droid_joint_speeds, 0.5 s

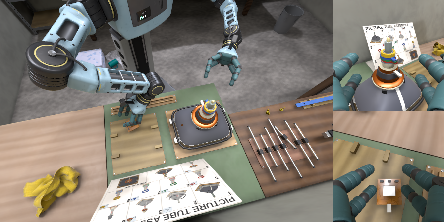R joints 105 50 -136 122 -105 100 85, 334 -357 102, -16 -68 -71, -98 22 1, 39, tips 18 -28 131, 19 27 131, -19 28 131, -19 -27 131. L joints 39 48 -54 111 -64 17 -148, 516 6 257, 43 -90 -7, -90 -43 0, 86, tips 18 51 131, 19 -51 131, -19 -51 131, -19 51 131. Torso joints 669. Base. Camera 657 -395 723, -33 29 -90, 68 74 -2

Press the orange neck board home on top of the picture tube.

[-0.05, -0.01, 0.00, -0.03, -0.02, -0.02, 0.03, 0.65, 0.000, 0.000, 0.000, 0.000, 0.000, 0.000, 0.000, 0.000, 0.000, 0.000, 0.000, 0.000, 0.00, 0.00, 0.00, 0.00, 0.00, 0.00, -0.01, 0.22, 0.000, 0.000, 0.000, 0.000, 0.000, 0.000, 0.000, 0.000, 0.000, 0.000, 0.000, 0.000, 0.001, 0.000, 0.000, 0.000]
